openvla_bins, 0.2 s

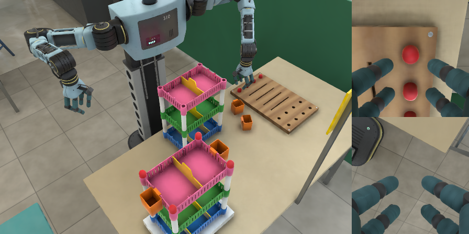R -378 -41 1174, 5 67 74, -40 69 -60, 23, tips 19 -20 131, 19 20 131, -19 20 131, -19 -20 131. L 372 -187 1636, 5 68 74, -62 -55 55, 35, tips 19 26 131, 19 -26 131, -19 -26 131, -19 26 131. Base. Camera 1144, -5 -68 -74

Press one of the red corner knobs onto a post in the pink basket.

128 128 128 128 128 128 54 128 128 128 128 128 128 128 128 128 128 128 128 129 137 137 128 128 128 82 128 128 128 128 128 128 128 128 128 128 128 128 128 128 128
